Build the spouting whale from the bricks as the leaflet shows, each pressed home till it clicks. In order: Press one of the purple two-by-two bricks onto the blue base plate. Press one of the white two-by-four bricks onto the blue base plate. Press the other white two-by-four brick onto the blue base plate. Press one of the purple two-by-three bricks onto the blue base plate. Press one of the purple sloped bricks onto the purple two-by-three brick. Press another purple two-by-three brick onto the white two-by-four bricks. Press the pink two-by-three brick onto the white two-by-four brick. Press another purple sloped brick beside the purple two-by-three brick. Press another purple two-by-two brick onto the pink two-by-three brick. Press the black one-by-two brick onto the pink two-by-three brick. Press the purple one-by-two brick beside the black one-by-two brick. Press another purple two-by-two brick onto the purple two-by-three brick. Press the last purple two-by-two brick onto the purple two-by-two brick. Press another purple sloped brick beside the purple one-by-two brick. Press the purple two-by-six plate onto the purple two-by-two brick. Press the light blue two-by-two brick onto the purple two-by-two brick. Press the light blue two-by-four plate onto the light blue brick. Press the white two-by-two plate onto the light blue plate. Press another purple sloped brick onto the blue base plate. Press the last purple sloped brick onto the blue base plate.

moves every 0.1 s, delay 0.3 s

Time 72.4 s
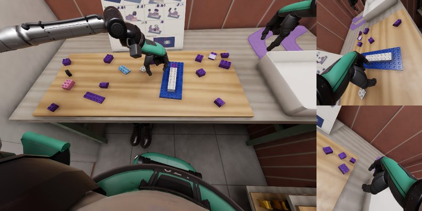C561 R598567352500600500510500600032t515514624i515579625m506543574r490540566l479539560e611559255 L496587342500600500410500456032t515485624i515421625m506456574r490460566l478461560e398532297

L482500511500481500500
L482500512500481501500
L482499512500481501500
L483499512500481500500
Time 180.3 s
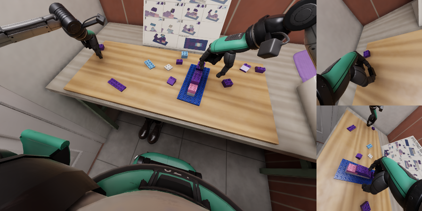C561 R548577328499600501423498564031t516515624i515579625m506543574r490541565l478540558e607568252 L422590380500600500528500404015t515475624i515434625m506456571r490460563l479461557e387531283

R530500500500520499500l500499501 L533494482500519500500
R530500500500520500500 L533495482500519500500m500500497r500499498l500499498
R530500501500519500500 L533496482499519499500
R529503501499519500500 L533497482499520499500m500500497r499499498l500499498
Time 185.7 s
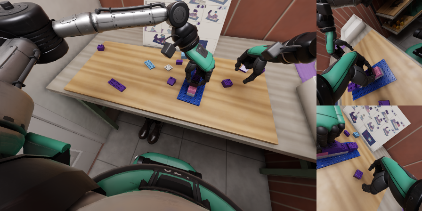C561 R578584329500600500485500599032t516515624i515579625m506543574r490540566l478539560e617565234 L533585323499600502407499538015t515474624i515434625m506455562r490457556l478459551e432534315

L500504500
hold
hold
hold
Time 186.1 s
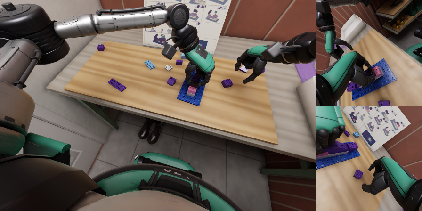C561 R578584329500600500485500599032t516515624i515579625m506543574r490540566l478539560e618565235 L534586323500600502407499538015t515474624i515434625m506455562r490457556l478459551e432534315

R500500500 L499504500
L500505500
L500507500
L500509500e500500500
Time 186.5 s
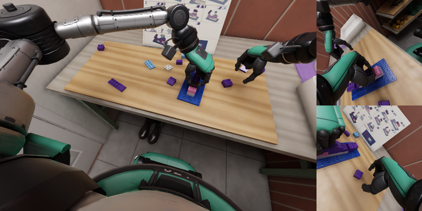C561 R578584329500600500485500599032t516515624i515579625m506543574r490540566l478539560e618565234 L534586323499600502407499538015t515474624i515434625m506455562r490457556l478459551e432534315

hold
hold
L499506500
L499503500
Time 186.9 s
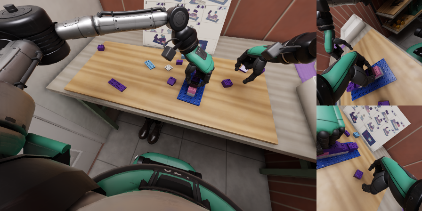C561 R578584329500600500485500599032t516515624i515579625m506543574r490540566l478539560e618565235 L534587324500600503407499538015t515475624i515434625m506455562r490457556l478459551e432534315

hold
hold
hold
L500503500t501488497i502510497
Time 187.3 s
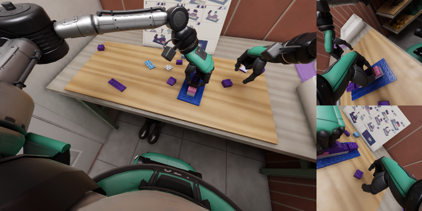C561 R578584329500600500485500599032t516515624i515579625m506543574r490540566l478539560e618565235 L534586324500600502407499538015t515475624i515434625m506455562r490457556l478459551e432534315

Lt500501500i500501500
L499502500i500499500
L499501500t500501500i500499500
L499498500t500502500i500498500
L500496500t500503500i500498500
L500492500t500507500i500492500m500501504r500501504l500501503
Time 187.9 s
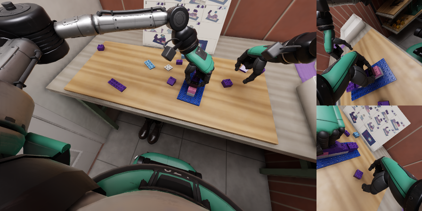C561 R578584329500600500485500599032t516515624i515579625m506543574r490540566l478539560e617565234 L533587323500600502407499538018t514477624i515433625m506455562r490457556l478459551e432534315

L500488502t500508500i500490500m500502507
L497483514500497500500m500502507r500502507l501502506
L494481528499495500500m500500506l501501503
L492487543499492500500m500499505r500499503
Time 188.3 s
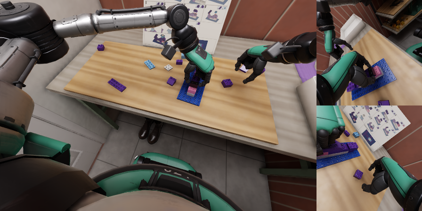C561 R578584329500600500485500599032t516515624i515579625m506543574r490540566l478539560e617565234 L533585323499600502407499538025t514482624i515426625m506456565r490458558l478459552e432533315

L490496552499491500500t501500500r500500502l500500502e504499501
L489504557500490500500m500500502r500500502l500501502e508501502
L490508557500491500500l500500502e512503502
L490513555500491500500r500501501l500500502e517507503
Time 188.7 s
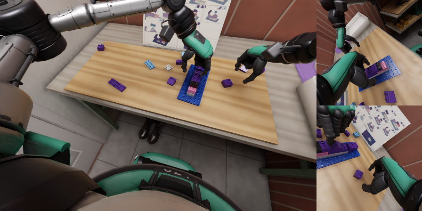C561 R578584329500600500485500599032t516515624i515579625m506543574r490540566l478539560e617565234 L531579337499600501405499530032t514486624i515421625m506456573r490459563l479461556e432532315

L490517552500491500500r500501501e518509502
L492521541500492499500e516510502
L495521527500494499500
L498517513501496500500
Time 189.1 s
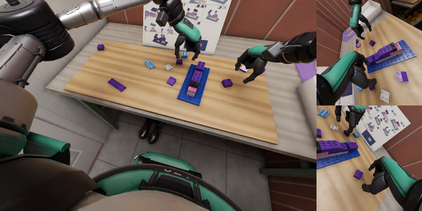C561 R578584329500600500485500599032t516515624i515579625m506543574r490540566l478539560e617565234 L526583360499600500401500517032t515486624i515421625m506456574r490460566l478461559e439534316

L499511505
L500506501
hold
hold
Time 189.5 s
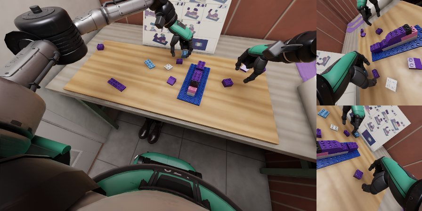C561 R578583329500600500485500599032t516515624i515579625m506543574r490540566l478539560e617565234 L524590370500600500400500509032t515486624i515421625m506456574r490460566l478461560e442537316

hold
hold
L499504500500499500500t500495500i500505500
L498509500500498500500
L498514499t500495500i500505500
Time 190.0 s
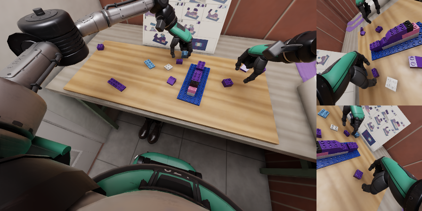C561 R578583329500600500485500599032t516515624i515579625m506543574r490540566l478539560e617565234 L524591370500600500400500509032t515486624i515421625m506456574r490460566l478461560e442537316

L499515499t500496500i500505500
L500510499t500496500i500505500
L501504500t500496500i500505500
Lt500496500i500505500
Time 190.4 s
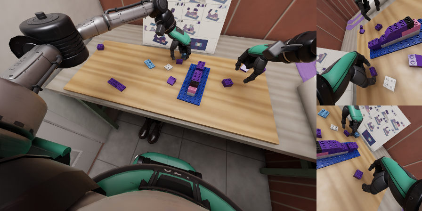C561 R578583329500600500485500599032t516515624i515579625m506543574r490540566l478539560e618565234 L523595370500600500400500507024t515481624i515426625m506456574r490460566l478461560e442539316

L500499500t500496500i500505500
Lt500495500i500505500
L499497499t500493498i501507498m500500499r500500499l501500499
L500488498500501500500t501485496i503515496m500500497r500500497l501500497
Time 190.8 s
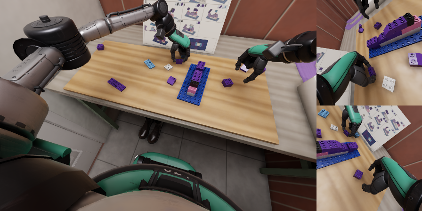C561 R578583329500600500485500599032t516515624i515579625m506543574r490540566l478539560e617565234 L524597370500600500400500507017t515476625i515432626m507457574r490460566l478461560e442540316

L501476495500503500500t502478493i504521493
L502466485500505500500m500500497r500500497l501500497
L503463474500507500500t502478494i502522493m500500497r500500497e487482500
L504467465500507500500t502479494m500500497r500500497l500500498e483483498
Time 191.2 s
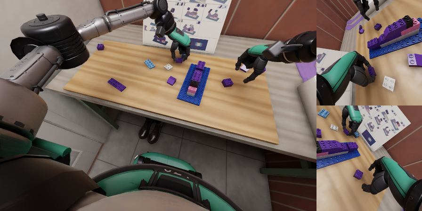C561 R578583329500600500485500599032t516515624i515579625m506543574r490540566l478539560e617565234 L524592369500600500400500509014t515474624i516433625m507456572r490460564l479461557e441538316

L505475458499507500500m500500497r500500497l500500498e483487498
L506483454499508500500e484492497
L506489452499508500500m500500497r500499497l500499498e486495497
L507492451500508500500e488495497
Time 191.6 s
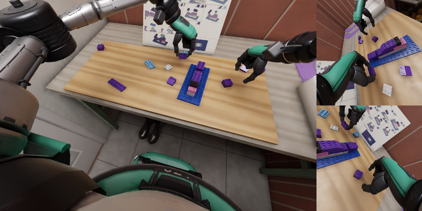C561 R578584329500600500485500599032t516515624i515579625m506543574r490540566l478539560e618565234 L526579356500600500402500519014t515474624i515434625m507456568r490460560l479461554e435532315

L507496450499508500500m500500497l500499498e491497498
L507500450499507500500m500499498r499499499l500499499
L506504453499507500500
L504510463500506500500
